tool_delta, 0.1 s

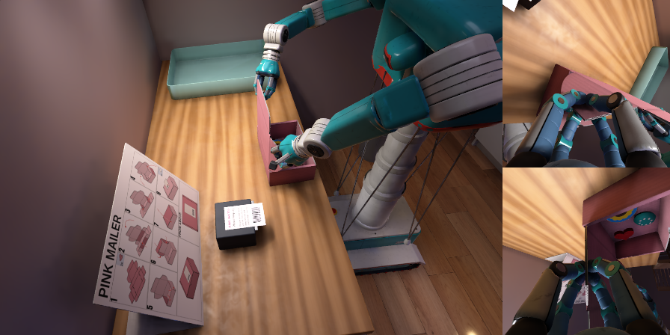R 6 617 881, -26 77 -58, 44 -44 -78, 1, tips 0 -6 122, 8 0 122, 0 8 122, -7 0 123. L 51 618 588, -39 77 50, -90 -44 -2, 0, tips 0 7 121, 8 0 123, 0 -7 122, -7 0 123. Base. Camera 795, -4 75 66, 100 6 0

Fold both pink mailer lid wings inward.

R505505501508492514499t500529474i461500458m500460458r538500457 L494498499492508486500t500473476i460500456m500539458r539500456 B500500500
